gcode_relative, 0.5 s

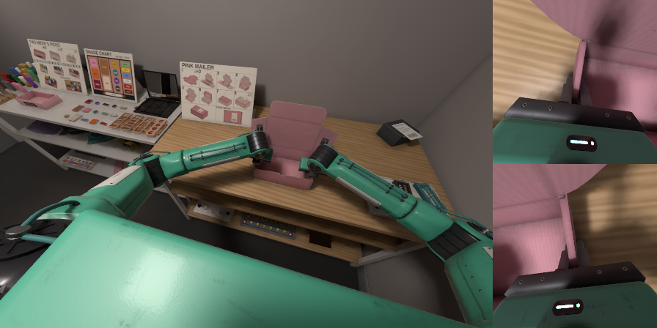R 629 -132 18, 41 -3 -91, 2 -100 4, 10. L 632 98 33, 44 2 -90, 0 -100 -2, 11. Base. Camera 123 21 639, 60 16 -78, 27 -96 0

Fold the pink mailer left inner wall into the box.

T1 G91 G1 X0.0 Y0.0 Z0.0 A0.0 B0.0 C0.0 S8.1
T2 G91 G1 X0.0 Y1.4 Z-20.6 A0.3 B0.0 C0.0 S8.3
M100 (base) 0.0 0.2 0.0
